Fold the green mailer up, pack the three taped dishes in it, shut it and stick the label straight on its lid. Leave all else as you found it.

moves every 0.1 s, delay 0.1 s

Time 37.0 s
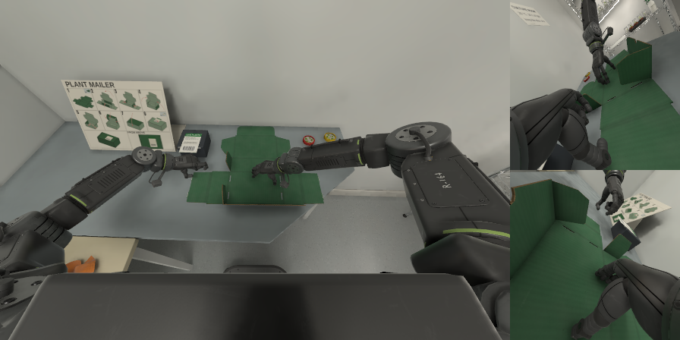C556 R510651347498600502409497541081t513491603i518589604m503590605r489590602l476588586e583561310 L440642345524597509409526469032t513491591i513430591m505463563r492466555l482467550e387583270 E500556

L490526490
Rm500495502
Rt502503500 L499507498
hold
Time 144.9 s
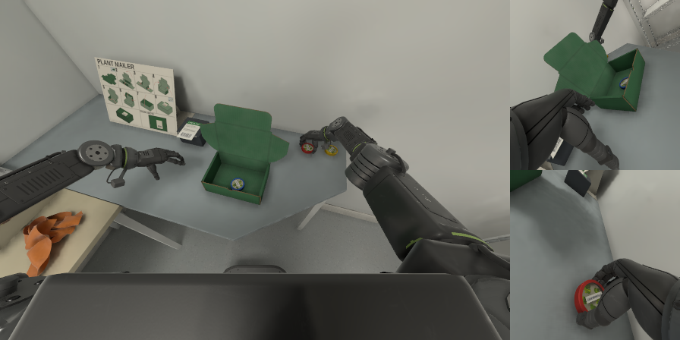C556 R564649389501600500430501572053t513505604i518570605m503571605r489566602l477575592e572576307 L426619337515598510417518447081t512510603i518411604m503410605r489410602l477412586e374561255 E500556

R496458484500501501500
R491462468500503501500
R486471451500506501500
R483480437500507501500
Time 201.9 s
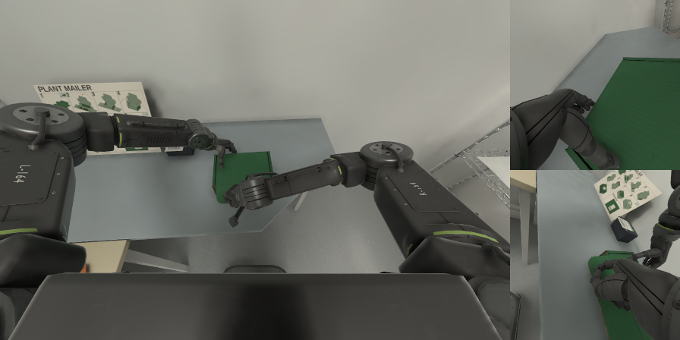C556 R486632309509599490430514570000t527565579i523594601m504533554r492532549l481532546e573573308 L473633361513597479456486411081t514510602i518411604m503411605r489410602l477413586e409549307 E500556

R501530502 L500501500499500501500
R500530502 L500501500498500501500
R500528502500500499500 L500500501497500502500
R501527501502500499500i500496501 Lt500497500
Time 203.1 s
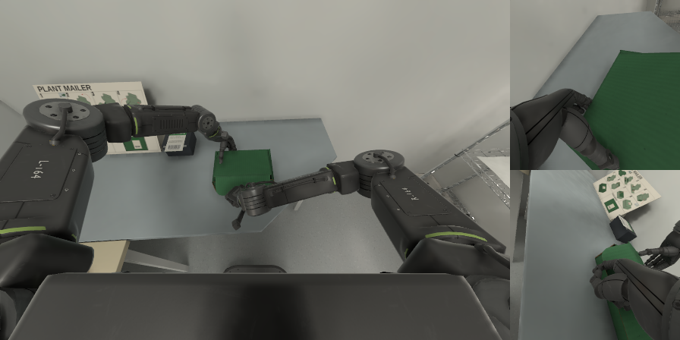C556 R486641315509600503428505569000t527565579i526589603m504533554r492532549l481532546e572578306 L473631363501591458456463418081t513510603i517406602m503410605r489410602l477413586e417549311 E500556

R502480516507489499500i496506498 L503495501488505506500i502508503
R502483513506489498500 L502496501490505506500i502509503
R502485511505488498500i496505498 L501497500492505505500i502509503
R502485512505485497500 L501498501493505505500i502510503
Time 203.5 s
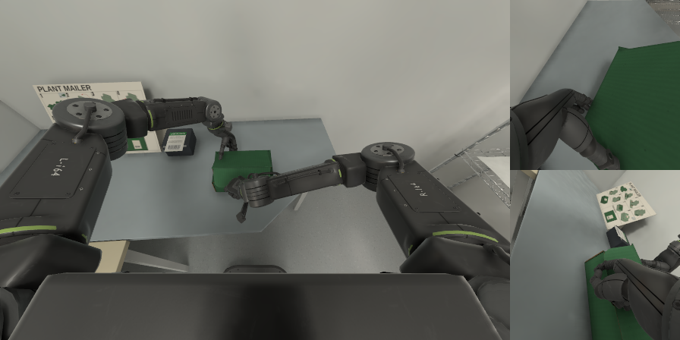C556 R486635320510599512420501560000t527565579i524593602m504533554r492532549l481532546e574574307 L473629364493584447456449426081t513512603i517408603m503410605r489410602l477413586e425551313 E500556

R502486514506481496500 L502498500493504504500t499498501i502510504
R502487515505478495500i498501499 L502498499495503503500
R502490516503476495500r500501501 Lt499496501i502510504
R501492515501476494500
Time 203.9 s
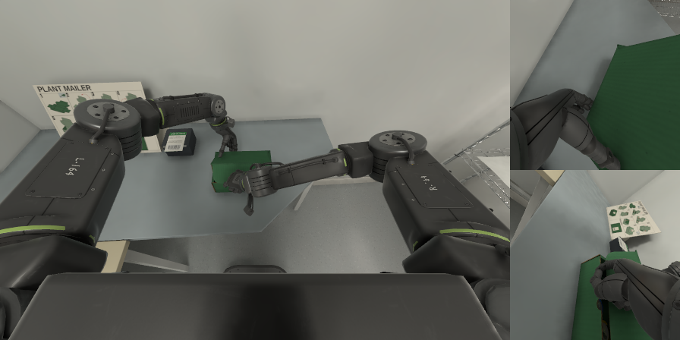C556 R487631325511597520408502539000t527565579i522594601m504533554r491531548l481532546e575565310 L473628364487580441456442432081t513512603i517410604m503410605r489410602l477413586e431553315 E500556

R500494514500476494500i500501500e493465510 Lt500496501i502510503
R500496511500479495500i502498501r500500501e490468509 L500500497501500499500t500496501
R499499508500483496500i503497501l500500501e490475507 L500500496502499498500t501495501
R500503504e492487504 L499501495505498497500
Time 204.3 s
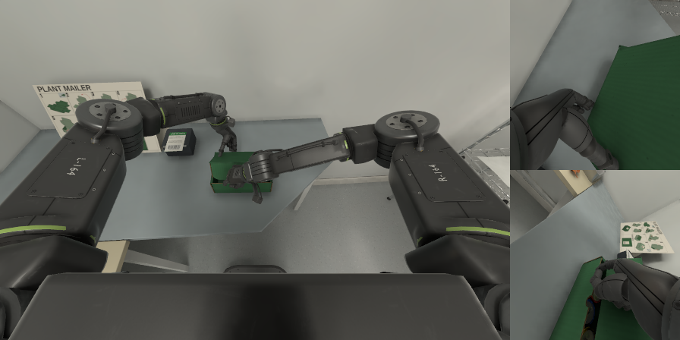C556 R487630329512596524402508517000t527565579i523593601m504533554r492532550l482531545e573555313 L473628364487580442456443431081t511512602i517414605m503410605r489410602l477413586e431553315 E500556

R500507500i501499501e496499501 L499503494507497496500t503493502i502505502
R500510497 L499504493508497495500
R500511496499499500500 L499504493508497494500i502504501
R500512496l499500502 L500504493509497494500t503494501
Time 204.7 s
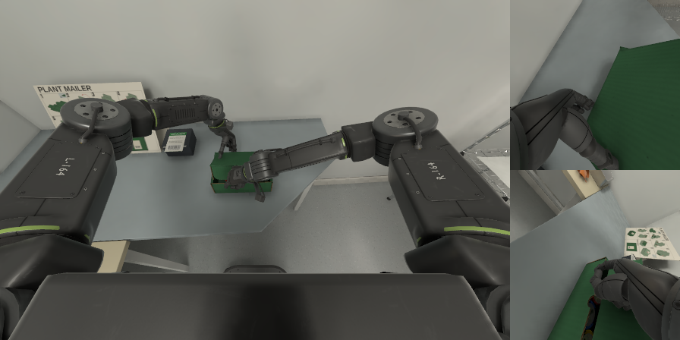C556 R487633329512596525401509513000t527565579i524593602m504533554r492532550l482531545e572557313 L473629364492585447456450426081t512511603i518412605m503410605r489410602l477413586e425551314 E500556

R500512495r500500499 L500505493509497494500t503496500i502504501
R500508491l499501502 L500504493508497495500
R501503486 L500504494507497495500
R501495481498504501500l499501501 L501504495506498496500t502496501
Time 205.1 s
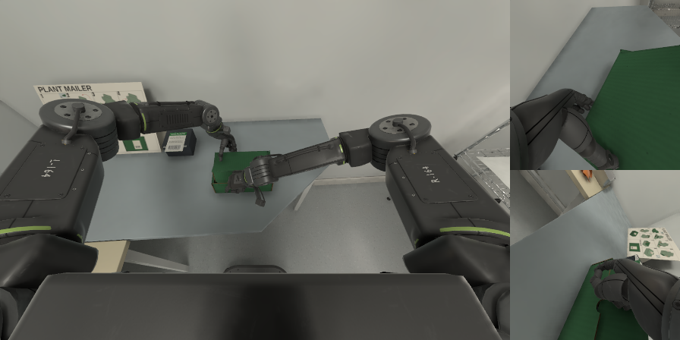C556 R487636327512596525401509512000t527565579i524592602m504533554r492532549l482532546e573559312 L473630363498588453456457421081t513509602i518411604m503410605r489410602l477413586e421551312 E500556

R502489476496507501500l499500501 L501503495505499497500
R503485473495510502500 L500502496505499498500t500497501e494498498
R503484472495511502500l500500499 L500501497504499498500e497496499
R502487479497509502500 Li499502500
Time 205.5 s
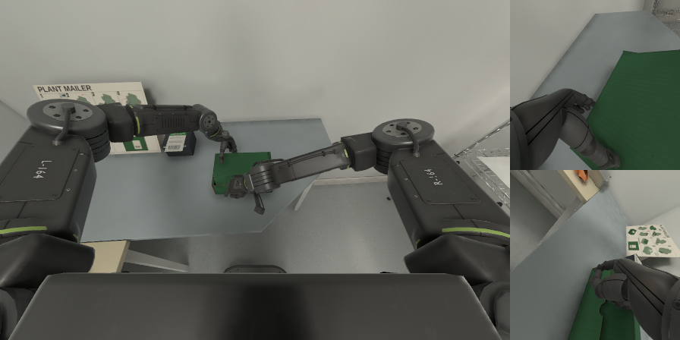C556 R488632318512597519403508521000t527565579i524592602m504533554r492532549l481532547e576561311 L473631362501591459456464418081t515509603i519414605m503410605r489410602l477413586e417549311 E500556

R501492488498505501500l501500499 L500500498t499497501i499501500
Li499500500
Lt499497501
Lt499497501
Lt498497501i499498500
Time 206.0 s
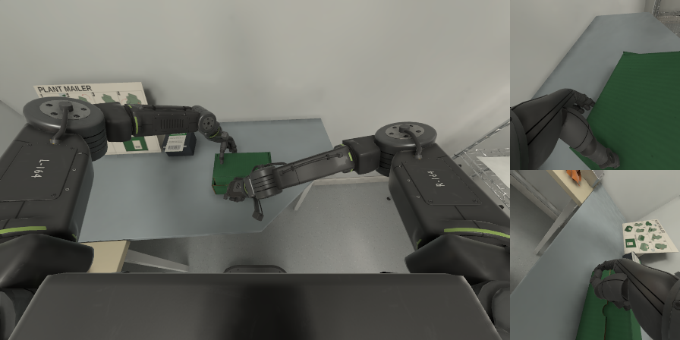C556 R488631316512598517403507525000t527565579i524592602m504533554r492532549l482532546e576562311 L473631362502591459456464418081t514508603i518411604m503410605r489410602l477413586e417549311 E500556

Lt498497500i499497499
Lt498498500
R502500499
R516496498499506502500 L499502498505499498500
R535491498497513506500 L499504496510498495500
R550487497496518508500e558500473 L499506495514498493500t498498500
R559485497496521509500e565497465 L500506494516498492500
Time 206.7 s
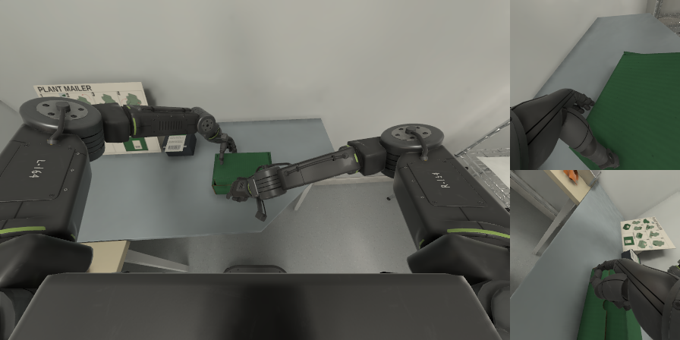C556 R492630315511598515405506530000t527565579i524592602m504533554r492532549l482532546e581563308 L473632362504593463456468416081t514508603i517411604m503410605r489410602l477413586e416549310 E500556

R562485496496522510500e566494458 L500506494515498492500e483505489
R562485496495523510500 L499506494515499492500e480513488
R562485496495523510500 L500505495511499494500
R561485497495523509500
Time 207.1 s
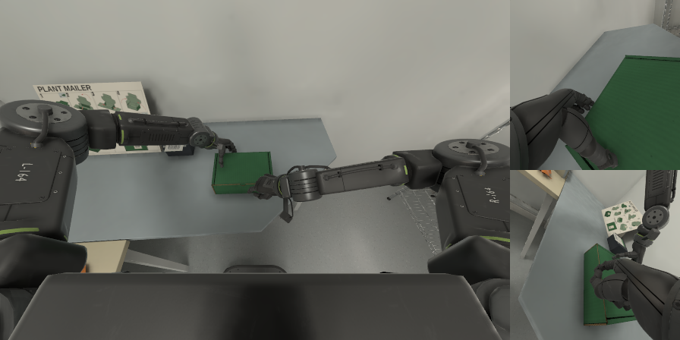C556 R510624315502600509414497551000t527565579i524592602m504533554r492532549l482532546e602561296 L473634361512597479456486411081t512507603i517411604m503410605r489410602l477413586e409549307 E500556

R547488497496517507500
hold
R512497499
L498505499501500499500t503499500
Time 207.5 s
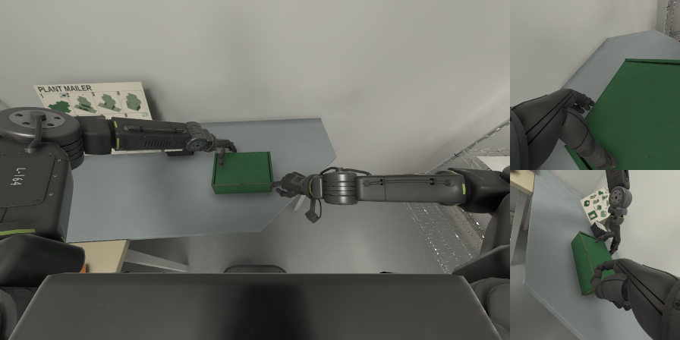C556 R526620314495600505427493568000t527565579i524592602m504533554r492532549l482532546e616558280 L473633361515598484456492410081t510507603i517411604m503410605r489410602l477413586e407550306 E500556

R500499500500501500500
Lt504499500
Lt504499501
hold
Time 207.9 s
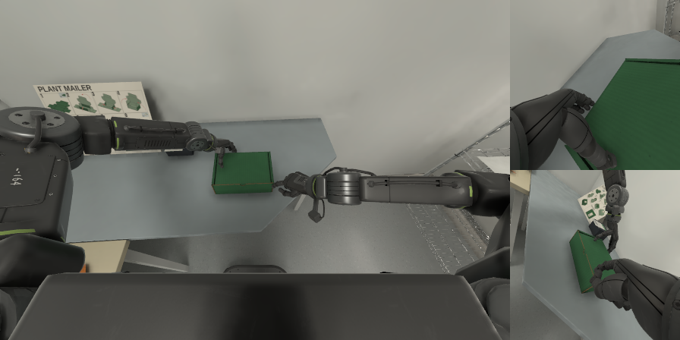C556 R527620314495600505428493569000t527565579i524592602m504533554r492532549l482532546e617558279 L473633361515597483456491411081t511507602i517411604m503410605r489410602l477413586e407550306 E500556

hold
Lt503498501
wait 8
Lt501498500
hold
hold
hold
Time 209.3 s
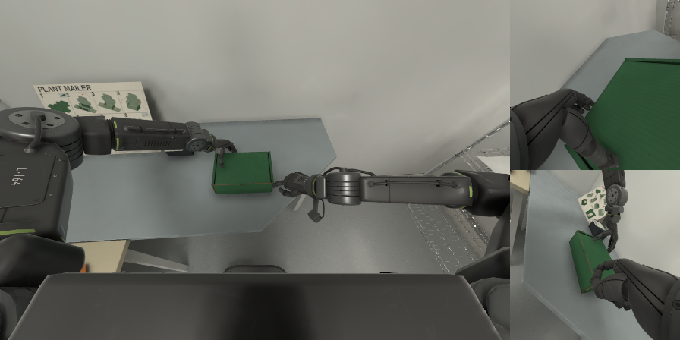C556 R527620314495600505428493569000t527565579i524592602m504533554r492532549l482532546e617558279 L473633361515597483456492411081t513509603i517411604m503410605r489410602l477413586e407550306 E500556

hold
Lt500498501
hold
hold
hold
hold
hold
hold
hold
hold
hold
hold
hold
hold
Lt500498500
hold
hold
hold
hold
hold
hold
Lt499498500
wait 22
Lt499497501
hold
hold
hold
hold
hold
hold
Rt500498504m500500502
Rt499484516i498499501m500499515r500498505l500499502
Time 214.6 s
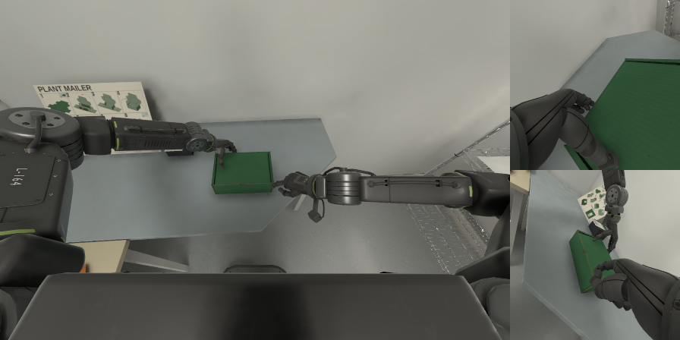C556 R527620314495600505428493569000t527565580i524592602m504533554r492532549l482532546e617558280 L473633361515597483456492410081t513509603i517411604m503410605r489410602l477413586e407550306 E500556

Rt494457527i495498502m500514539r499502530l502495514
Rt490441522i494497502m499537547r497529551l499509537
Rt488443509m499554534r498551546l495540542
Rt490461498m499544513r498557522l494559523
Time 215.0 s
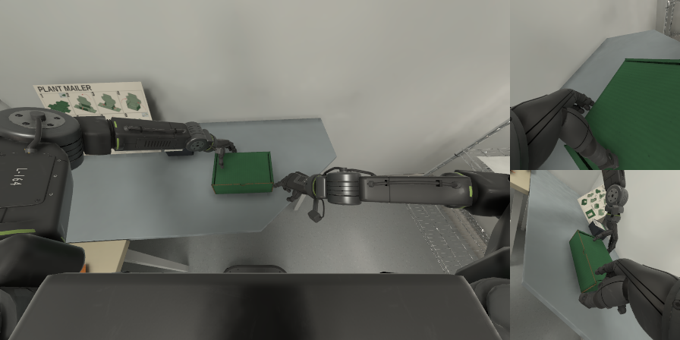C556 R527620314495600505428493569041t521519607i519590604m504555600r491542592l481531574e617558280 L473633361515597483456492410081t513509603i517411604m503410605r489410602l477413586e407550306 E500556

Rm499523501l497543505
Rm500509499r500514498l499521495 Lt498497500
Rr500504499l500508497
L500501502499501501500
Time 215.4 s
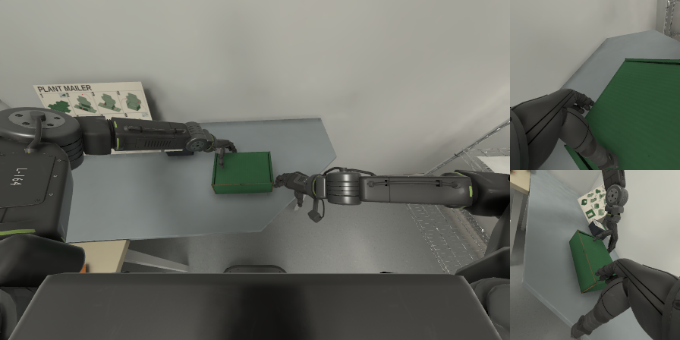C556 R527620314495600505428493569081t513490604i518589604m503589605r489589602l477585588e617558280 L473633361515597483456492410081t513509603i517411604m503410605r489410602l477413586e407550306 E500556

Rt500499500l499503498 L501496507495502503500
L497485509493503504500
L489471508494502503500t499500501
Rl500499501 L481464502497504502500t501503501
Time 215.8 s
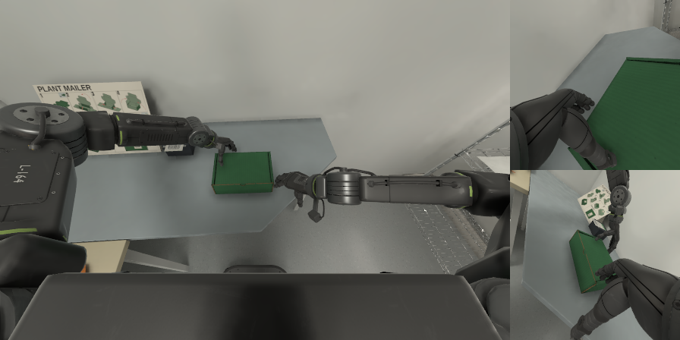C556 R527620314495600505428493569081t513489603i518589604m503590605r489590602l476587586e617558279 L472631363512597478455485412081t511506603i517411604m503410605r489410602l477413586e409549307 E500556

L476465496500507502500t501504500e481482489
Rl501500500 L475472490503512503500
Rl500501499 L476482485504517505500t501501500
L478490482506520506500
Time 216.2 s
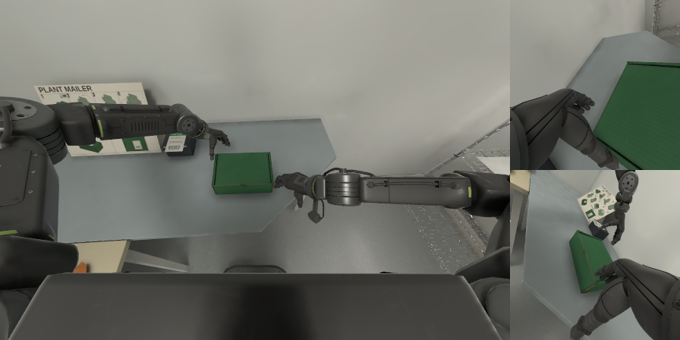C556 R527621314495600505428493569081t513490603i518589604m503590605r489590602l477586587e617558279 L464622361506597478446484417081t512510603i517411604m503410605r489410602l477413586e402544303 E500556

L479493481506522507500
L479494480507523507500
L479494479507524507500
L480495479507524506500
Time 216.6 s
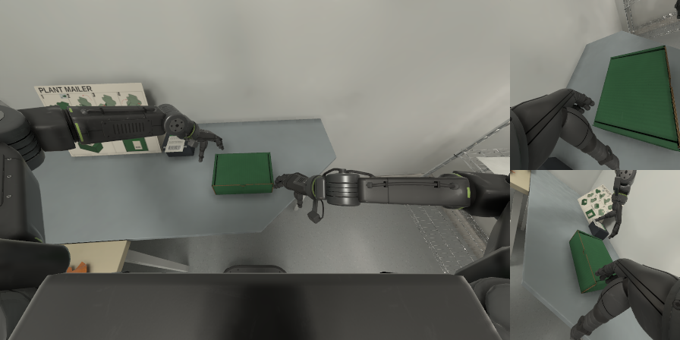C556 R527621314495600505428493569081t513489603i518589604m503590605r489590602l477585587e617558279 L457620356494599486428485432081t513510603i517411604m503410605r489410602l477413586e396543297 E500556

L480495479507524506500
L483496482506519505500
L489497488504512504500
hold
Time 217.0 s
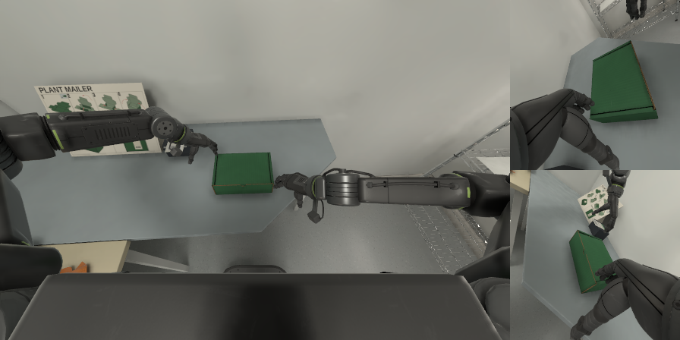C556 R527621314495600505428493569081t513489603i518589604m503590605r489590602l477585587e617558279 L452619351486599494417486447081t513510603i517411604m503410605r489410602l477413586e391543293 E500556

hold
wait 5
L499499498
hold
hold
